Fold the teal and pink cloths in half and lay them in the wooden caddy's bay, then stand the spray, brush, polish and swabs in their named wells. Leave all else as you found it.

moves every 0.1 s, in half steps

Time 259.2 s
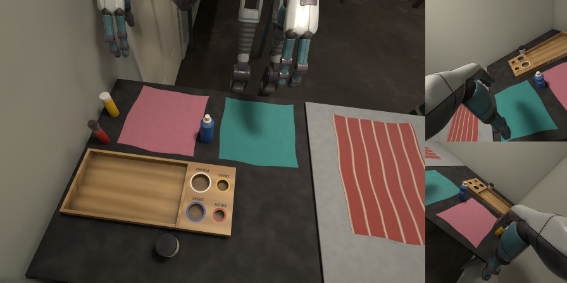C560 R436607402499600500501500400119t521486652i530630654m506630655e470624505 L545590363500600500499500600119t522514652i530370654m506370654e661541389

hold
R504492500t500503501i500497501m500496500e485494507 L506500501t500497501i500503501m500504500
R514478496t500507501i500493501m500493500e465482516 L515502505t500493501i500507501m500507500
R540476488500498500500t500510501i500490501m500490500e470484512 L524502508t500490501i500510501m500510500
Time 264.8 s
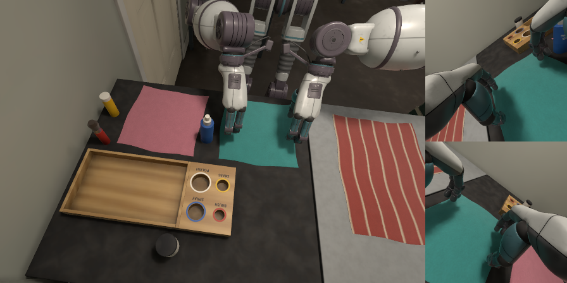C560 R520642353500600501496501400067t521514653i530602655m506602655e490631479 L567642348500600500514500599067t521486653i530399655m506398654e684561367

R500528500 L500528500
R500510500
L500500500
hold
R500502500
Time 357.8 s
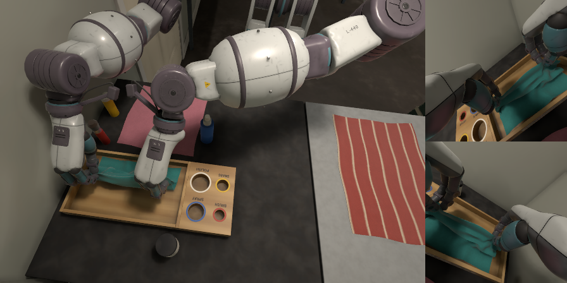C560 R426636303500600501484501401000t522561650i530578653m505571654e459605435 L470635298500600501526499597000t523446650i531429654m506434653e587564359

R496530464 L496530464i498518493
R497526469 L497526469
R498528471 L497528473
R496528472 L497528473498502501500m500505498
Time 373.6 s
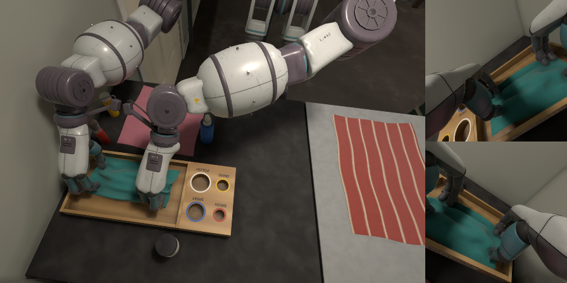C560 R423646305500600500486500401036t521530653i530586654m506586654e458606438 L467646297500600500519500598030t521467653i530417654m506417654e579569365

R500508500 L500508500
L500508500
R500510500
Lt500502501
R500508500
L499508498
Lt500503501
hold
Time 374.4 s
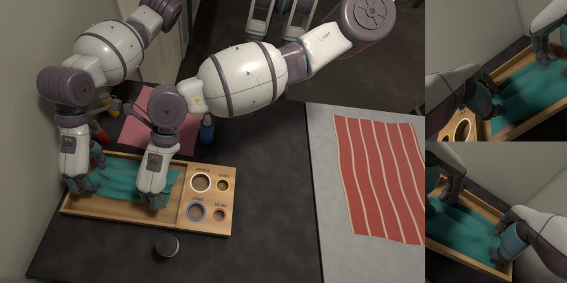C560 R423646305499600500486500401036t521530653i530586654m506586654e458606438 L467646297500600500519500598029t521466653i530417654m506417654e579569365

hold
L499508503
Rt501499500 L500508507t501504500
L500508512
L501506516
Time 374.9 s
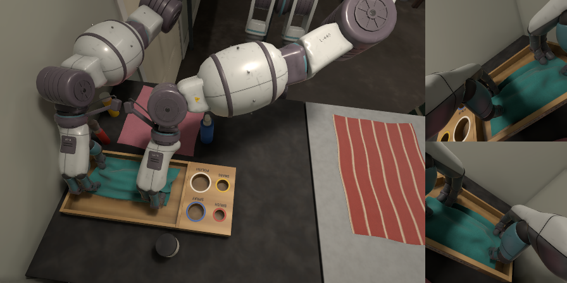C560 R423646305499600500486500401036t521530653i530586654m506586654e458607438 L468647298500600500519500598031t522468653i530417654m506417654e579570365

Rt501499500 L502506518
L501506521
L502506518t500501501
L501508516
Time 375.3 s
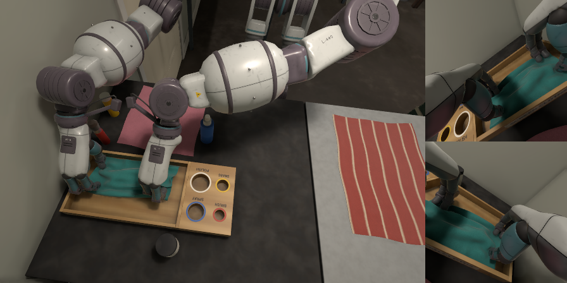C560 R423646305499600500486500401036t521530653i530586654m506586654e458607438 L468647302500600500519500598031t522468653i530417654m506417654e582572365

L500508512
Lm500499501
Rt501499501
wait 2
Li500490501m500492500
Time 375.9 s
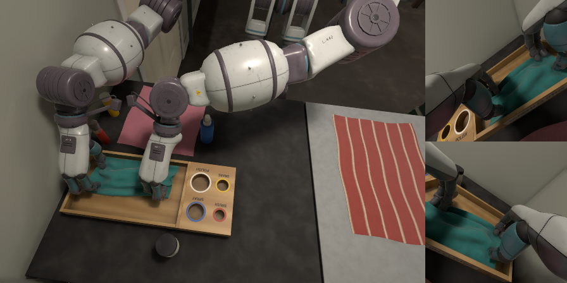C560 R423646305499600500486500401036t521530653i530586654m506586654e458606438 L468647303500600500519500598030t522466653i530416654m506417655e582572365

Li500486502m500490501
Li500486501m500490501
Li500486501m500489501
Li500486500m500489500
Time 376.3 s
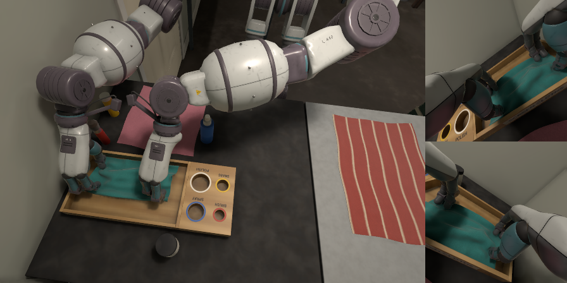C560 R423646305499600500486500401036t521530653i530586654m506586654e458606438 L468647303500600500519501598043t522468654i530402656m506406655e582572365

Li500487499m500489500
Li500489499m500489500
Li500492499m500489500
Rt501498500 Lm500490500
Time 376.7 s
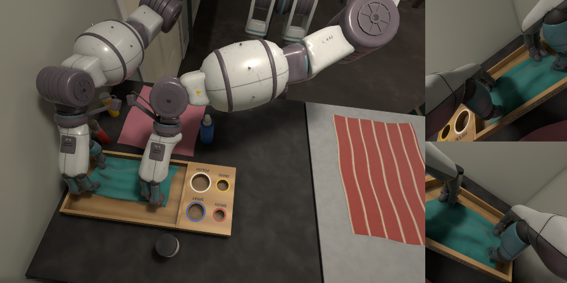C560 R423646305499600500486500401036t521530653i530586654m506586654e458606438 L468647303500600500519500598057t522468654i530388655m506393655e582572365

Rm499500501
hold
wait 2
Ri500510500m501509499
R500508500502500499500i500512501m501509500
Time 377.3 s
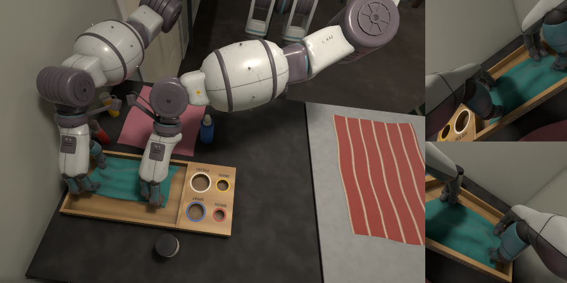C560 R423646305499600500486499401038t521529653i530588654m505587654e458607438 L468647304500600500519500598058t522468654i530387655m506391654e582572365

Ri500512500m501510500
R499508498i500512500m500511501
Ri500510500m500511501
Rm500511501
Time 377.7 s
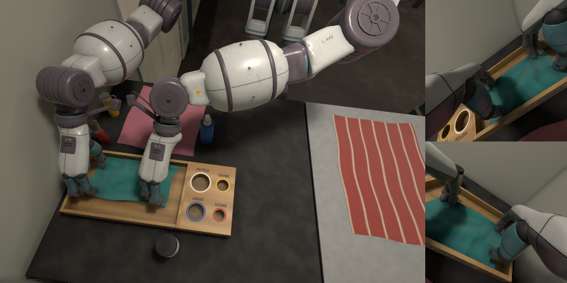C560 R423646305499600500486500401051t522530653i530604655m506598654e458606438 L468647304500600500519500598058t522468654i530387655m506391654e582572365

Rm500509500
hold
hold
hold
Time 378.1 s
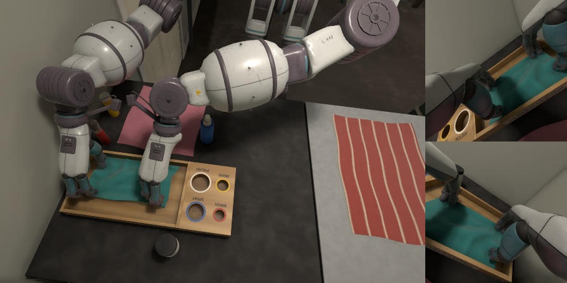C560 R423646305499600500486500401056t522529653i530606655m506605654e458606438 L468647304500600500519500598058t522468654i530387655m506391654e582572365

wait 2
L500508496
L499508491
L499508487
L499508484
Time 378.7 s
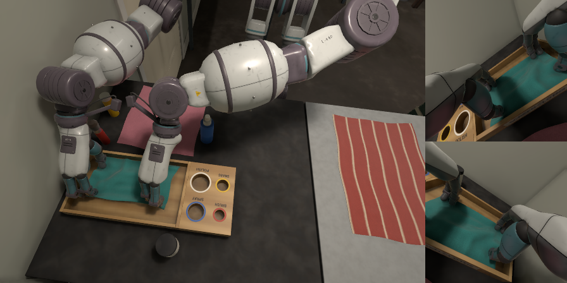C560 R423646305499600500486500401057t522529653i530606655m506606654e458606438 L468647303500600500519500598059t522468654i530387655m506391654e582572365

L499508484t500502500
L499506487
L499506491
hold
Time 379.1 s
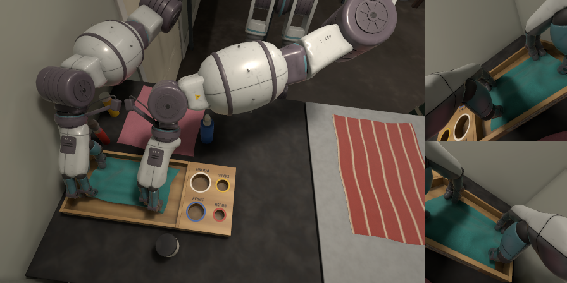C560 R423646305499600500486500401057t522529653i530606655m506606654e458606438 L468647300500600500519500598059t521468653i530387655m506390654e580571365

L501506497
hold
Lt500506500i500507500m500502500
L501500497t500524499i500509500m500508500
L501490497t500531499i500504500m500505500e503486491
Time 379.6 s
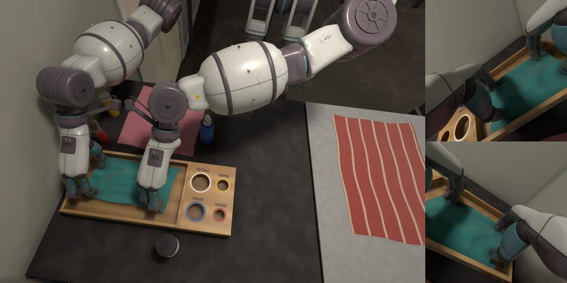C560 R423646305499600500486500401057t522529653i530606655m506606654e458606438 L468646300500600500519500598062t521475653i530393655m506392654e580571365

L501484497500502500500m500503500e506476484
L501484497500506500500t500506500m500498500e510474482
L501490494502512499500t500496500e512482485
L501496494502514499500m500498500
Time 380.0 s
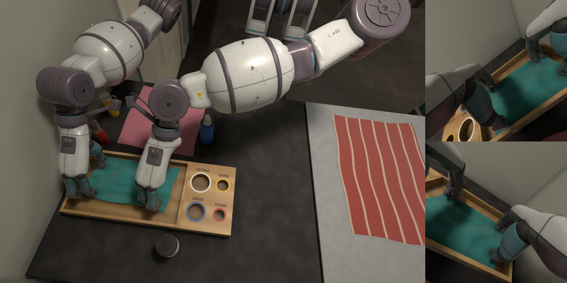C560 R423646305499600500486500401057t522529653i530606655m506606654e458606438 L468643299500600500524500597080t521494653i530393655m506394654e582566362

L503502493502512499500t500496500
L501506494500510500500m500499500
L501510494500506500500
L501514497
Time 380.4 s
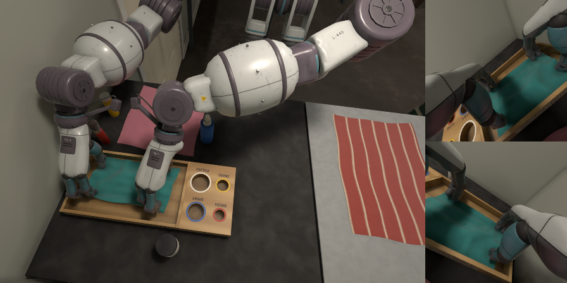C560 R423646305499600500486500401057t522529653i530606655m506606654e458606438 L468644298501600500530500595079t521492653i530393655m506393654e584566361

L498514501
L498508501
hold
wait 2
L500504500
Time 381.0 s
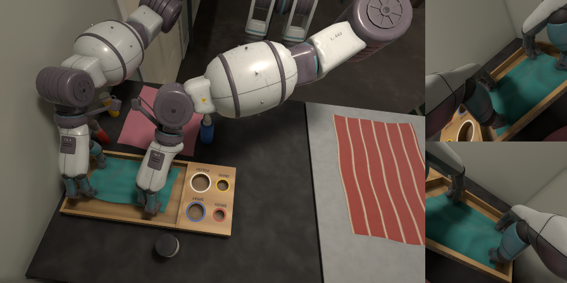C560 R423646305499600500486500401057t522529653i530606655m506606654e458606438 L468645298500600500530500595078t521491653i530393655m506393654e584567362

L499510503
L500512504
L499512503
L500510500
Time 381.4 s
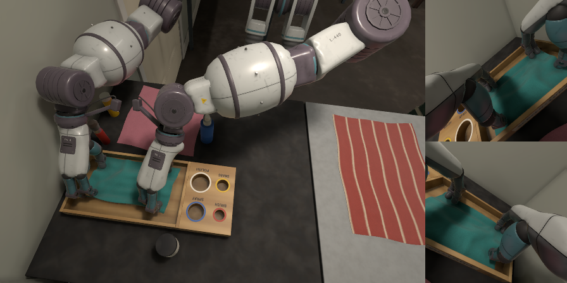C560 R423646305499600500486500401057t522529653i530606655m506606654e458606438 L468647299500600499530500595079t521491653i530393655m506392654e584568362

hold
hold
hold
L500510500
L500510500500500500500i500501500
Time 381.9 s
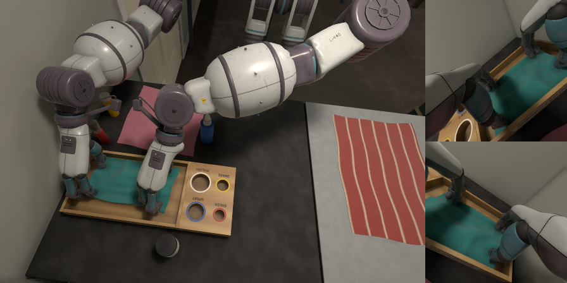C560 R423646305499600500486500401057t522529653i530607655m506606654e458606438 L468647299500600499530501595079t521491653i530393655m506393654e584568362

hold
L500508500t500500501
hold
hold
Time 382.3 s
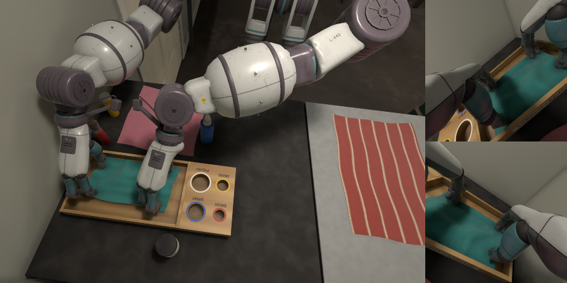C560 R423646305499600500486500401057t522529653i530607655m506606654e458606438 L468647299500600499530501595078t521491654i530393655m506393654e584568362

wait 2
L501508502t501492500i500505500m500503500
L502508503500496500500t501482499i500512500m500507500
L505508504500494500500t502473497i500517499m500510499
L503508505500494500500t502474496i500518498m500512499
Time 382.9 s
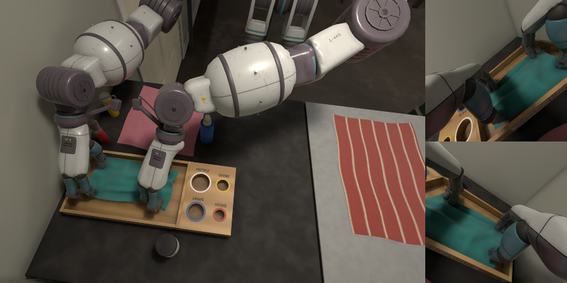C560 R423646305499600500486500401057t522529653i530607655m506606654e458606438 L469647299500600499528501596055t522476653i530403655m506399654e584569362

L505508504500494500500t501478495i500518497m500514498
L504508507499494498500t500486497i500515497m500513499
L506506506499492498500t499497500i500507499
L502506506502494499500t499504502i500502501m500505501
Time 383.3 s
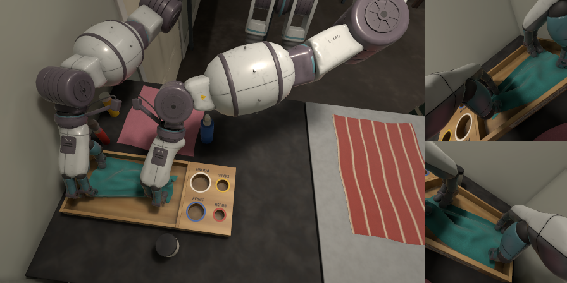C560 R423646305499600500486500401057t522529653i530606655m506606654e458607438 L470647301500600498524502597017t523455649i530421652m506414652e584570363

L503506505502494499500t499507502i500499501m500503501
L503506505502494499500t499506502i500499501
L505508504500494500500t500505502m500502501
Lt500504502i500499501
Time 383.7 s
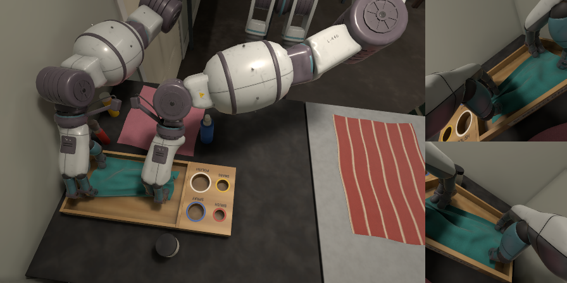C560 R423646305499600500486500401057t522529653i530606655m506606654e458606438 L470647301500600498520502598024t522461651i530419653m506416653e584570363

Lt500504501
hold
hold
Lt500504501
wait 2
L502502499503500498500t500501500i500501500m500502500
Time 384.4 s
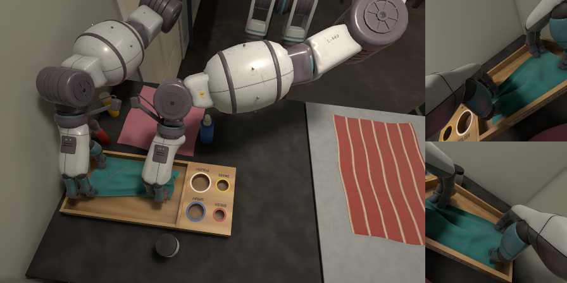C560 R423646305499600500486500401057t522529653i530606655m506606654e458606438 L470647302500600498519502598025t522463652i530419654m506417654e584570363

L502496499506500498500t500493499i500506499m500505499
L500494493t501483496i500512497m500507498
L499494487t502477493i500515495m500508497
L496498486t502482494i500512496m500507498
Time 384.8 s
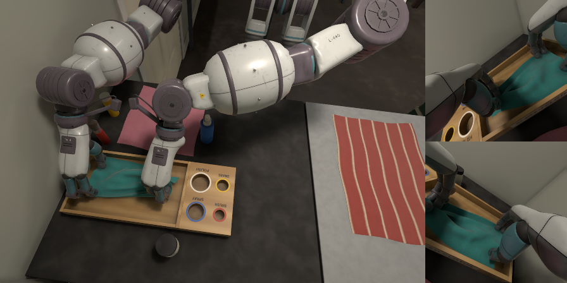C560 R423646305499600500486500401057t522529653i530607655m506606654e458607438 L470646301500600500519499598003t523450649i530429651m506424652e584569363

L496502486i500508498m500506499
L495504489t501490496i499509498
L499504491t501489496i499510497m500504500
L498504497m500504500
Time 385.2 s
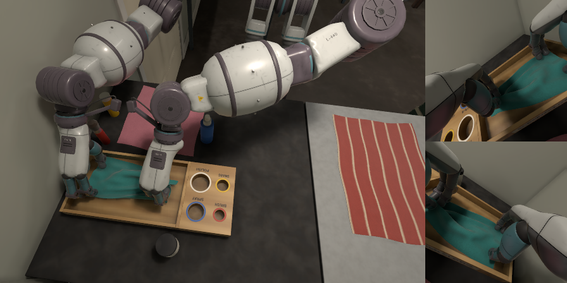C560 R423646305499600500486500401057t522529653i530607655m506606654e458606438 L470646298501600501519499598000t522449649i529430652m506429652e582568363

Lt501491498i500509498m500503500
Lt501494499i500507499m500501500
Lt500498500i500505499
Lt500500501i500503500m500500501
Lt500502501i500501500
L499504498t499503501m500499501
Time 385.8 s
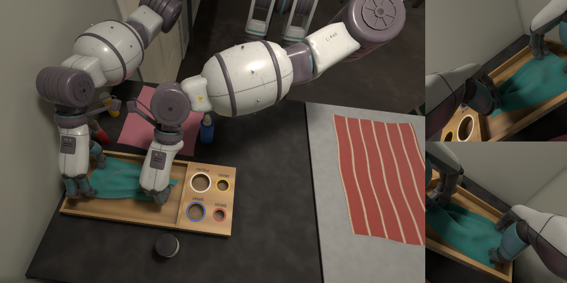C560 R423646305499600500486500401057t522529653i530607655m506606654e458606438 L470646298500600500519499598001t522451651i529430654m506430653e582569363

L499506498m500500501
Lt499503501i500499501
Lm500500501
Lt500502501m500499500
hold
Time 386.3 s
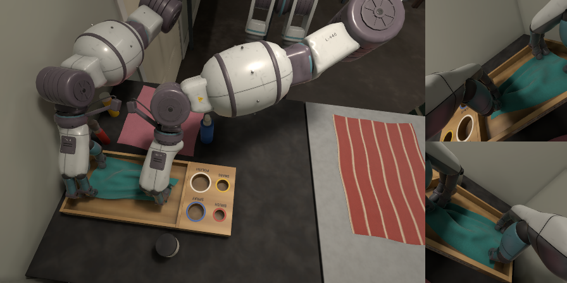C560 R423646305499600500486500401057t522529653i530607655m506606654e458606438 L470646298500600500519500598006t521455653i529430654m506429654e582569363

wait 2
L499506498
hold
L500506500
L500508500t500501500
hold
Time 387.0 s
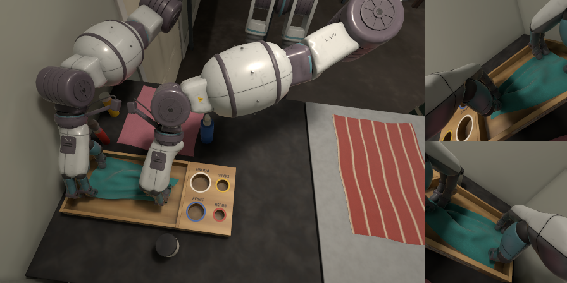C560 R423646305499600500486500401057t522529653i530607655m506606654e458606438 L469647298500600500519500598006t521456653i529430654m506429654e582569364

hold
hold
hold
L500508500
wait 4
L501508502
L502508506500500500500
L502508511
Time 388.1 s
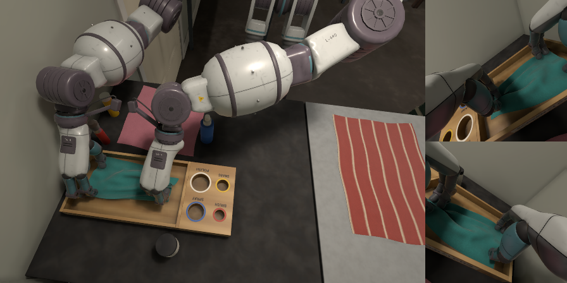C560 R423646305499600500486500401057t522529653i530607655m506606654e458606438 L470647299500600500519500598007t521456653i529430654m506429654e582569363

L503508515
L502508518
L503508519
L504508521
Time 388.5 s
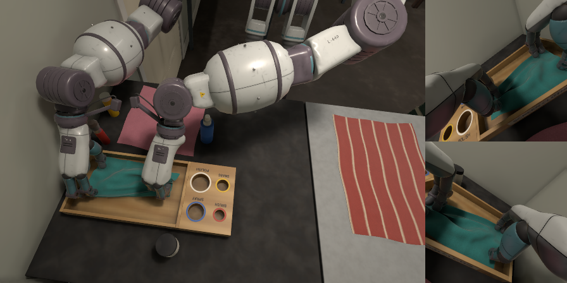C560 R423646305499600500486500401057t522529653i530607655m506606654e458606438 L470647302500600499519501598007t521456653i529429655m506429654e584570363

L503508519
L503508515
L502510511
L503510508
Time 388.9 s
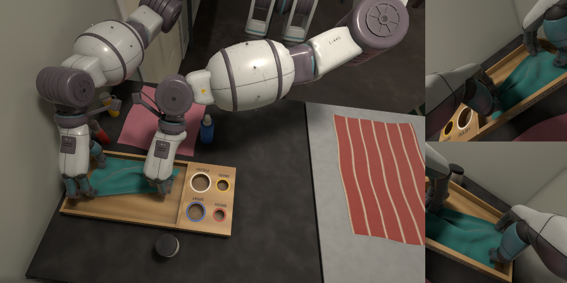C560 R423646305499600500486500401057t522529653i530606655m506606654e458606438 L471646305500600499519501598007t521456653i530429655m506429654e586572363

hold
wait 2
Li500494500m500493499
hold
Li500494500m500493499
